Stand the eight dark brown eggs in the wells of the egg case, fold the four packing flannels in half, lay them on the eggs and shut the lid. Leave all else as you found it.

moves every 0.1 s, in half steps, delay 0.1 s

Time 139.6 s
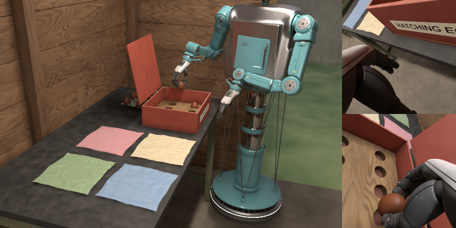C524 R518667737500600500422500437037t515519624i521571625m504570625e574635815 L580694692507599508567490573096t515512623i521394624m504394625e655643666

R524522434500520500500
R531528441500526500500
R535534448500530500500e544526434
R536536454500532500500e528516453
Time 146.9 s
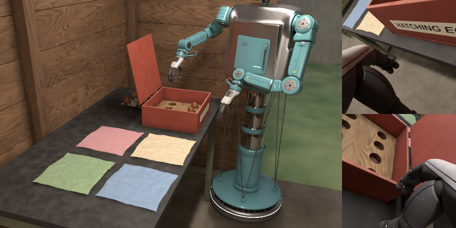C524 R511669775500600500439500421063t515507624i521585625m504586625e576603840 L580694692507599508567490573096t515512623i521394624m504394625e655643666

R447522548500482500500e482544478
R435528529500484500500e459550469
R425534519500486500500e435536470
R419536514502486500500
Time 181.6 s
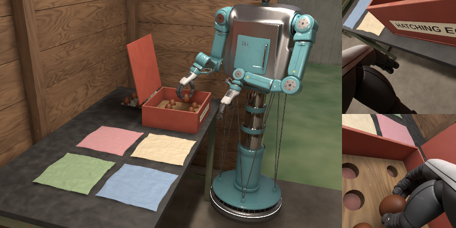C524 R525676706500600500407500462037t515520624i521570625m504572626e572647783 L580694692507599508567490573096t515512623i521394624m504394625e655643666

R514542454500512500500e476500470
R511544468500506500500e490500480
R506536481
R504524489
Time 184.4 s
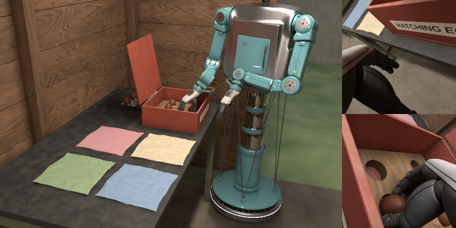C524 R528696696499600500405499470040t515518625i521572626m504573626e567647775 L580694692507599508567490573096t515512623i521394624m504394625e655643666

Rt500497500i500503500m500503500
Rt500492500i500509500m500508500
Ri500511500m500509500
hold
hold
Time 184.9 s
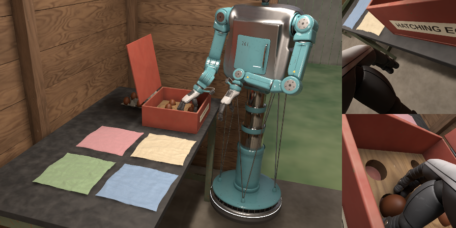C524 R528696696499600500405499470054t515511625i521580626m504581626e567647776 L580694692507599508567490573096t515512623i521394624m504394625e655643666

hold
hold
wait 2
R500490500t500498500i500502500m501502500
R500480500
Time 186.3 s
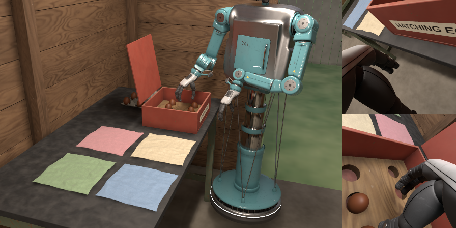C524 R524675708500600500408500461063t515508625i521586626m505586626e562645785 L580693692507599508567490573096t515512623i521394624m504394625e655643666

R479474583500472498500
R479474583500474500500
R480480584500476500500
R484488585500480500500
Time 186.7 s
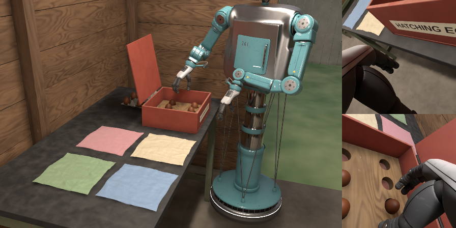C524 R520669726500600500418500443063t515508625i521586626m505586626e555634808 L580694692507599508567490573096t515512623i521394624m504394625e655643666

R486492585500484500500
R488496585500488500500
R490500586500490500500
R490502588502490500500
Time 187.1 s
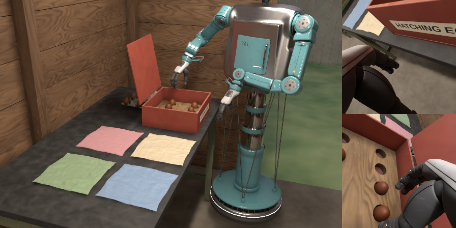C524 R517668744500600499425500434063t515508625i521586626m505586626e556615828 L580694692507599508567490573096t515512623i521394624m504394625e655643666

R486502589502490500500e551442547
R482502588500488500500e562460535
R480502588500486500500e556468526
R476502587502486500500e543470519
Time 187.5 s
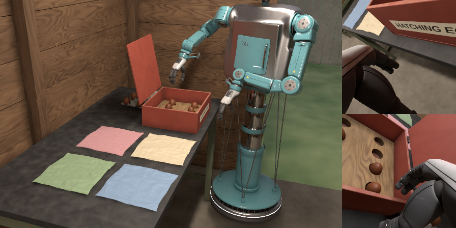C524 R513668763500600499431500428063t515508625i521586626m505586626e566602839 L580694692507599508567490573096t515512623i521394624m504394625e655643666

R472500584502484500500e530472514
R469500581500484500500e523488507
R459500571500486500500e509508498
R445500558500488500500e494530489
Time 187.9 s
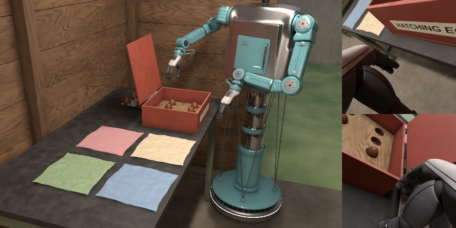C524 R507668781500600500439500421063t515508625i521586626m505586626e573597842 L580694692507599508567490573096t515512623i521394624m504394625e655643666

R432500543500490500500e476550477
R422498533502492500500e462560468
R417498528502492500500e449556463
R417498526500492500500e436534466
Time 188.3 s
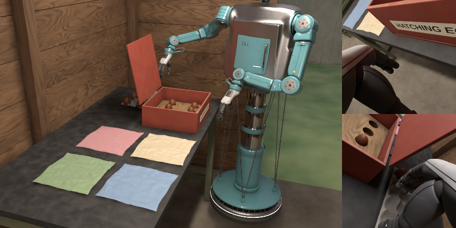C524 R492668790500600500445500416063t515508625i521586626m505586626e569606838 L580694692507599508567490573096t515512623i521394624m504394625e655643666

R419498524500492500500
R426498523502494500500
R445498519502496500500
R465498511
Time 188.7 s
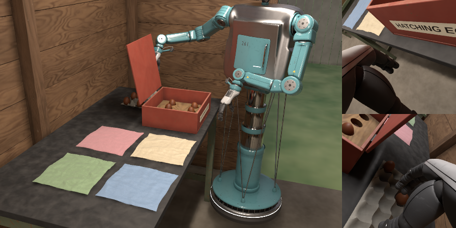C524 R475667795501600500450500414063t515508625i521586626m505586626e554610832 L580694692507599508567490573096t515512623i521394624m504394625e655643666

R483500505
hold
hold
hold
hold
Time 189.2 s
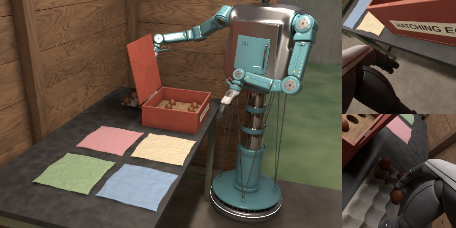C524 R472667796500600500450500413063t515508625i521586626m505586626e550609830 L580694692507599508567490573096t515512623i521394624m504394625e655643666

R500502500
R500512500500498500500e504524493 L500510500e500510498
R500526500e506554483 L500528500e500528498
R500542500e506572479 L500544500e500542498
R500550500e504572478 L500550500e500546500
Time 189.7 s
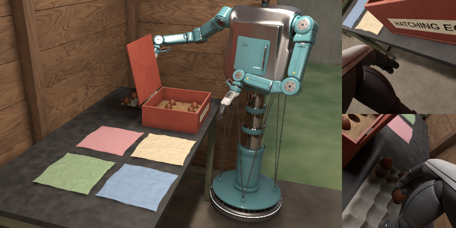C524 R472670796500600500451500413063t515508625i521586626m505586626e550614828 L580696692507599508567490573096t515512623i521394624m504394625e655646666

R500552500e504566482 L500550500e500544500
R500546500e501558484 L500546500e500544498
R500536500e502554488 L500538500e499542496
R500522500e502550490 L500524500e497540493
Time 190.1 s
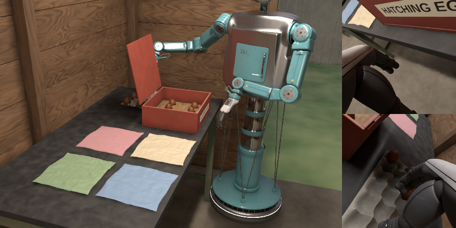C524 R472681796500600500451500413063t515508625i521586626m505586626e551629824 L580707692507599508567490573096t515512623i521394624m504394625e655656666

Re501528494
hold
hold
hold
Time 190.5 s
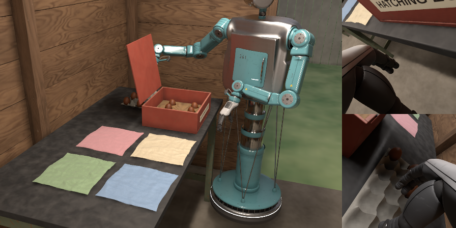C524 R472684796500600500451500413063t515508625i521586626m505586626e551635823 L580710692507599507567490573096t515512623i521394624m504394625e654661665

hold
R489502494500502500500
R479504485 L500500500
R463504474500504500500
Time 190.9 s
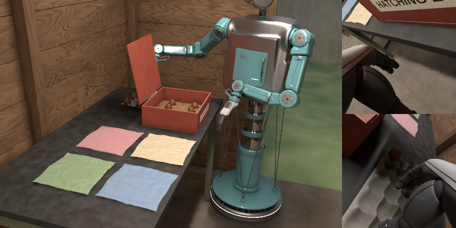C524 R471684795500600500450500413063t515508625i521586626m505586626e550635822 L580710692507599508567490573096t515512623i521394624m504394625e654661665

R447506462500506500500
R436508454500508500500
R432508453500508502500
R432506453500508502500
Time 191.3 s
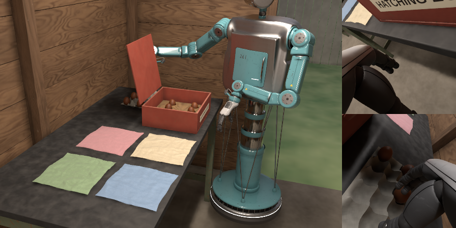C524 R461685788501600500447500415063t515508625i521586626m505586626e541634817 L580710692507599508567490573096t515512623i521394624m504394625e654661665

R436508456500508502500
R449514463502506502500
R465522474502504500500
R481528486
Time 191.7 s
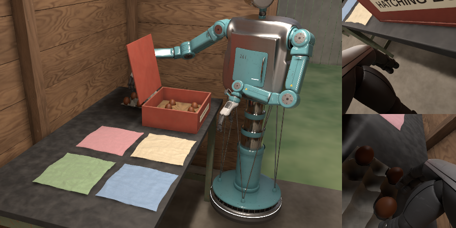C524 R447688778500600500442500418063t515508625i521586626m505586626e529632806 L580710692507599508567490573096t515512623i521394624m504394625e654661665

R493534494
R498534500500500502500
R500530500
R500522500
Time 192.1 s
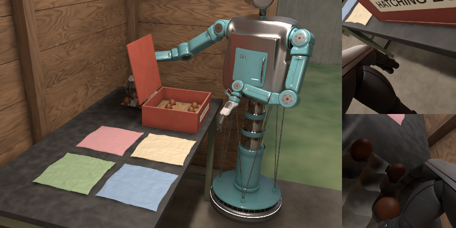C524 R445694777500600500442500419063t515508625i521586626m505586626e526633801 L580710692507599508567490573096t515512623i521394624m504394625e654661665

R500514500
R500508500
hold
hold
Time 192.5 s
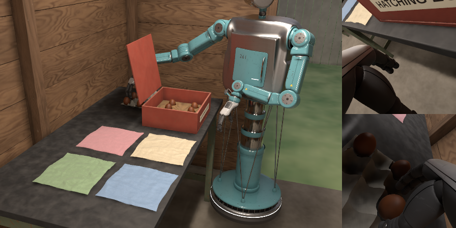C524 R445698777500600500442500419063t515508625i521586626m505586626e525634799 L580710692507599508567490573096t515512623i521394624m504394625e654661665

R502500498t500502500i500498500m500497500
R506500499t500504500i500496500m500495500
hold
Rt500504500i500496500m500494500
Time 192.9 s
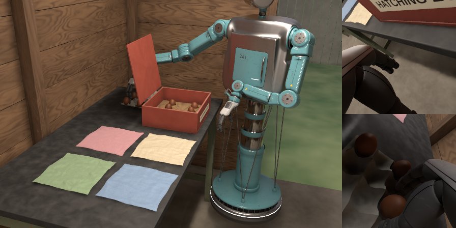C524 R446698777500600500442500419058t515510625i521583626m505583626e526634800 L580710692507599508567490573096t515512623i521394624m504394625e654661665

Rt500504500i500495500m500494500
Rt500504500i500495500m500494500
Rt500504500i500495500m499494500
Rt500504500i500494500m499494500
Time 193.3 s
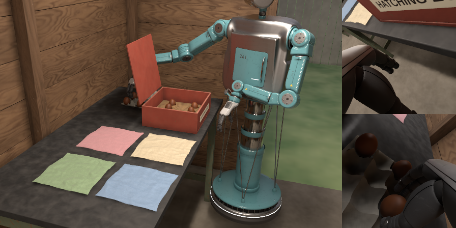C524 R446698776500600500442500419048t515514625i521578626m505576626e526634800 L580710692507599508567490573096t515512623i521394624m504394625e654661665

Rt500504500i500494500m500494500
Rt500504500i500494500m500499499
Rt500505500i500494500
Rt500500499i500494500
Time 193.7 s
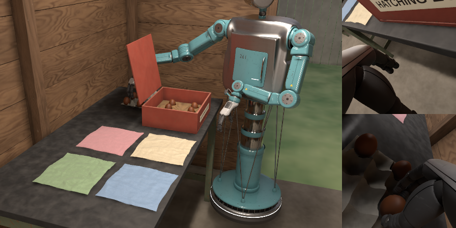C524 R445698776500600500442500419039t515518625i521571626m504573626e526634800 L580710692507599508567490573096t515512623i521394624m504394625e654661665

Rt500503499i500497499m500496499
Rt500507498i500495498m500494499
Rt500506500i500498499m500496500
Rt501507500i500497500
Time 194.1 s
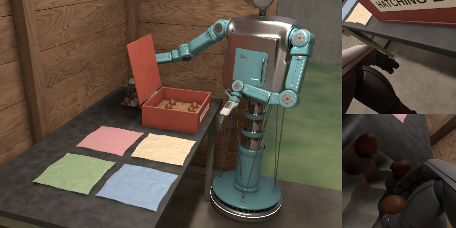C524 R446698776500600500442500419037t515518624i521570625m504572625e526634800 L580710692507599508567490573096t515512623i521394624m504394625e654661665

R500498500t501508499i499496499
R500494500i499495499m500496499
R498486500
R498470502i500495499
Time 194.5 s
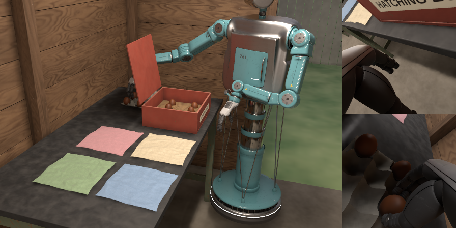C524 R446697776500600500442500419037t515519624i521570625m504572626e526634800 L580710692507599508567490573096t515512623i521394624m504394625e654661665

R500458502
R508456510
R519462518498496498500t500509499i500494499
R535472536498492500500t500510499m501495499
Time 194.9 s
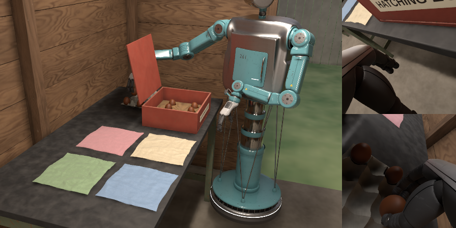C524 R447689778500600500442500419037t515519624i521570625m504572626e528633804 L580710692507599508567490573096t515512623i521394624m504394625e654661665

R551482549500490500500t500511498m501495498
R562488558500488500500
R563488558500488500500
R568488547500488498500
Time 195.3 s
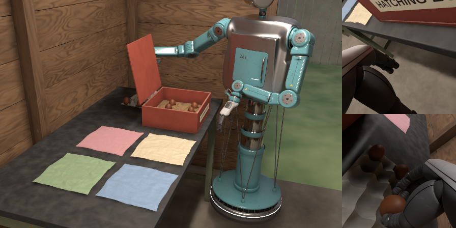C524 R457685789499600500449500414037t515519624i521570625m504571625e536632814 L580710692507599508567490573096t515512623i521394624m504394625e654661665

R571486533500488498500
R575480512500490500500
R577474494500490500500
R579472482500490498500
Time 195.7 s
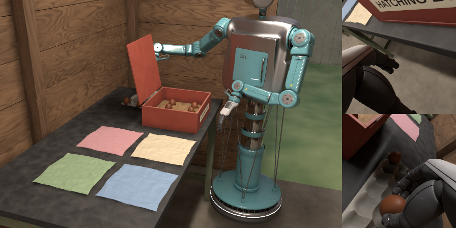C524 R473681794499600500455500410037t515519624i521570625m504572625e550634823 L580710692507599508567490573096t515512623i521394624m504394625e654661665

R581472476498492498500
R583472476498492498500
R583472476500492498500
R578472471500492500500
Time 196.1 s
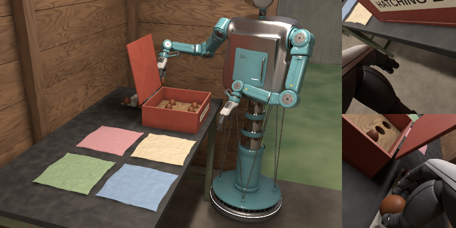C524 R491675790500600500461500408037t515519624i521570625m504572625e564636827 L580710692507599508567490573096t515512623i521394624m504394625e654661665

R573472464498494500500
R561474451
R548478438
R536480426500504498500
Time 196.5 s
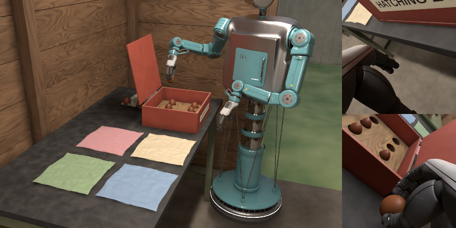C524 R505669781499600500464500407037t515519624i521570625m504572625e575636828 L580710692507599508567490573096t515512623i521394624m504394625e654661665

R527480420500508498500
R516484415498512500500
R506490413498518500500
R496496413500524500500
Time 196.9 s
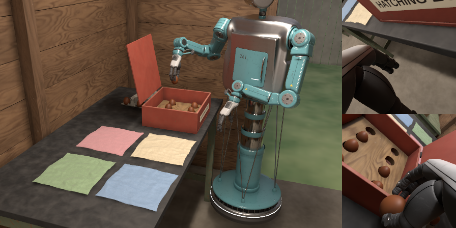C524 R510665763500600500458500409037t515519624i521570625m504572625e573638827 L580710692507599508567490573096t515512623i521394624m504394625e654661665

R487498414500528500500
R487500414498530500500
R490502412498530500500e444534443
R500504414498532500500e453538433
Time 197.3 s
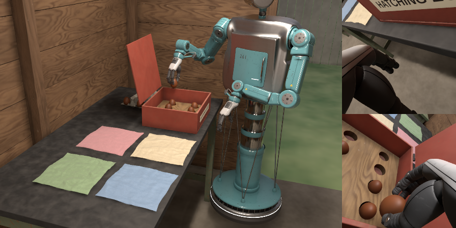C524 R508665745500600500440501420037t515519624i521570625m504572625e562643819 L580710692507599507567490573096t515512623i521394624m504394625e654661665

R507508416500534500500e463540425
R515510417500534500500e472542417
R518510416500534502500
R520512416500534502500
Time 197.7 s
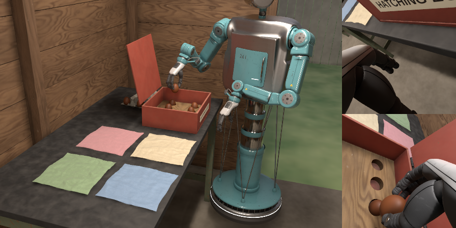C524 R510667726501600500422501437037t515519624i521570625m504572625e553652803 L580710692507599507567490573096t515512623i521394624m504394625e654661665

R520512416500534500500
R519512418498534500500
R519514418498534500500
R519514418500534500500
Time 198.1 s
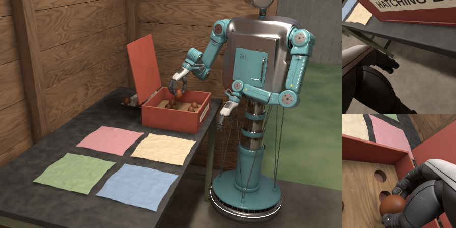C524 R514670708501600500409500460037t515519624i521570625m504572625e552659781 L580710692507599508567490573096t515512623i521394624m504394625e654661665

R519514418500534500500
R519518420500534500500t501510499
R518526424500534502500
R517534430500532502500
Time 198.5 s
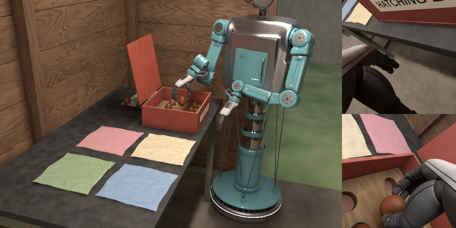C524 R519673691501600500401501484037t515519624i521570625m504571625e556661759 L580710692507599508567490573096t515512623i521394624m504394625e654661665

R515540438500528500500
R510542453500520500500
R506544471500514500500
R503536486
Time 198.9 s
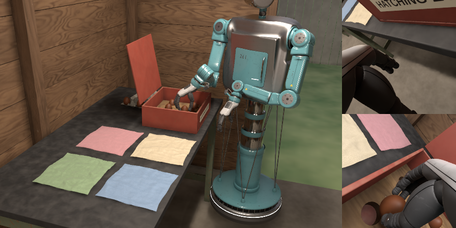C524 R521682679500600501400500503037t516519625i521570625m504571625e562660745 L580710692507599508567490573096t515512623i521394624m504394625e654661665

R500524498
R500512500t501509499
Rt500507499i499496499m500496499
hold
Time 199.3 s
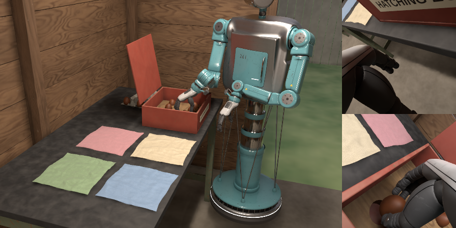C524 R521687678500600500400500505037t516519625i521570625m504571625e564660745 L580710692507599508567490573096t515512623i521394624m504394625e654661665

hold
R500504502i500496499
R502508502
R502516502
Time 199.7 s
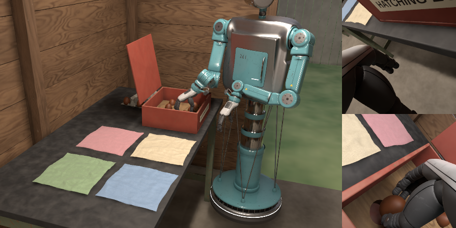C524 R522687678500600500400500505037t516518625i521570625m504571625e564660745 L580710692507599508567490573096t515512623i521394624m504394625e654661665

R502522500498500502500
R502524500
R502524500e496502507
R500522500
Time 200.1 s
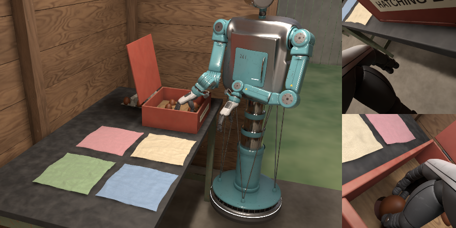C524 R522692678500600499400500505037t516518625i521570625m504571625e565661747 L580710692507599508567490573096t515512623i521394624m504394625e654661665

R498518500
R500512502
R500508502
hold
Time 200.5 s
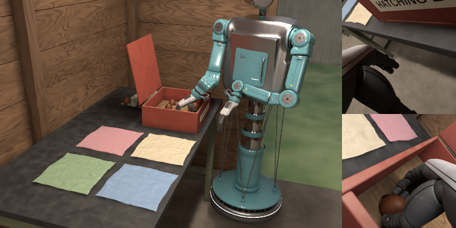C524 R522695678500600499400500504037t516518625i521570625m504571625e565661748 L580710692507599508567490573096t515512623i521394624m504394625e654661665

Rt499509499i500495499
Rt499511498i500494499m500495499
hold
Rt499508499i499495499m500496499
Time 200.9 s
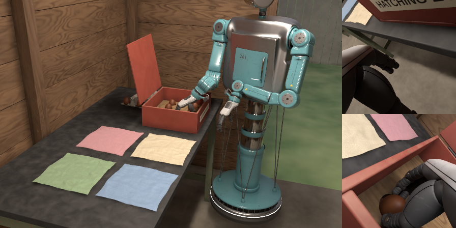C524 R522696678500600499400500505037t516519625i522570625m504571625e565661748 L580710692507599508567490573096t515512623i521394624m504394625e654661665

Rt500502500i500498500m500499500
Rt500499500i500501500m500501500
Rt500498500
Rt500498500i500502500m500502500
Rt500497500i500503500m500503500
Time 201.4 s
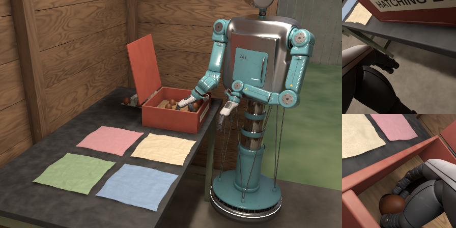C524 R522696678500600499400500505040t516517625i522571625m504573626e565661748 L580710692507599508567490573096t515512623i521394624m504394625e654661665

Rt500495500i500508500m500506500
Rt499491500i500512500m500511500
Rt499494500
hold
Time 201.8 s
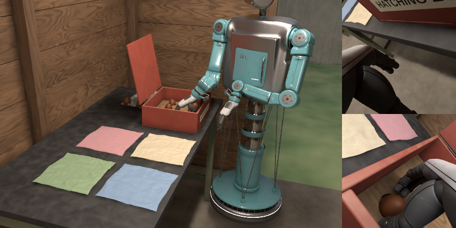C524 R522696678500600499400500505056t516510625i522581626m504581626e565661748 L580710692507599508567490573096t515512623i521394624m504394625e654661665

Ri499502500
hold
hold
Rt500501500
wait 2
R500490500t500499500i500501500m500501500
R500478500502500500500
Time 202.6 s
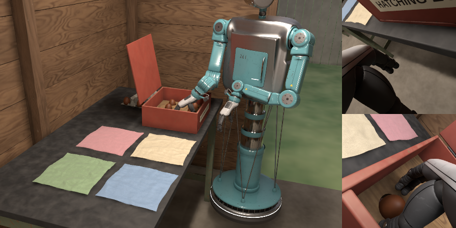C524 R522696678500600499400500505060t515509625i521584626m504585626e565661748 L580710692507599508567490573096t515512623i521394624m504394625e654661665

R500460502
R498446508502496498500
R495438523500488498500
R492438539500480500500
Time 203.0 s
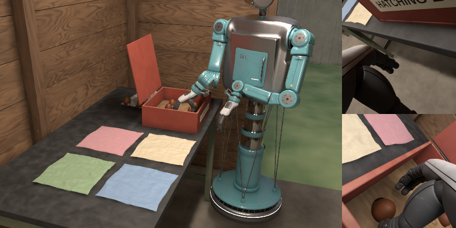C524 R522688679500600500400500503062t515508625i521585626m504585626e564660747 L580710692507599508567490573096t515512623i521394624m504394625e654661665

R489442555502474500500
R486448567502470498500
R483462574500466498500e467502581
R481476580500466500500e468498593
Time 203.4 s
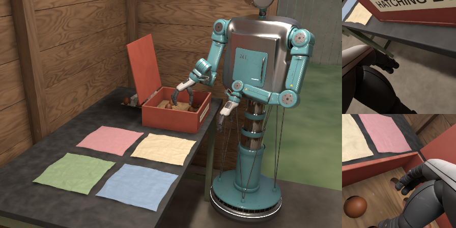C524 R519675690500600500401500485062t515508625i521585626m504585626e558661756 L580710692507599508567490573096t515512623i521394624m504394625e654661665

R480486584500466500500
R480490584500466500500
R480492584500466500500
R480492586500464500500
